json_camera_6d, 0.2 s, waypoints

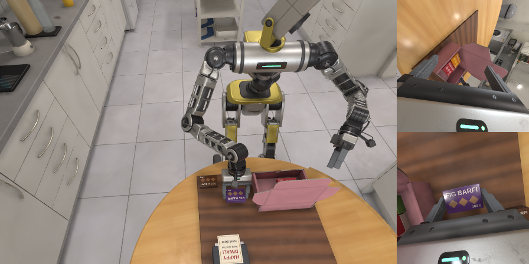R 152 259 942, 4 87 49, -100 4 1, 79. L 517 127 881, -42 91 2, -34 -14 -93, 110. Base. Camera 1702, -3 -63 -78
{"right": {"position": [0.152, 0.259, 0.942], "rotation": [0.014, 0.486, -0.874, -0.999, 0.045, 0.009], "gripper": 0.079}, "left": {"position": [0.517, 0.127, 0.881], "rotation": [0.841, 0.402, -0.362, -0.336, -0.135, -0.932], "gripper": 0.110}, "base": [0.000, 0.000, 0.000]}

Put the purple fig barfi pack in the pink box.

{"right": {"position": [0.154, 0.243, 0.925], "rotation": [-0.082, 0.487, -0.870, -0.997, -0.037, 0.074], "gripper": 0.075}, "left": {"position": [0.517, 0.127, 0.880], "rotation": [0.841, 0.402, -0.362, -0.336, -0.135, -0.932], "gripper": 0.110}, "base": [0.000, 0.000, 0.000]}
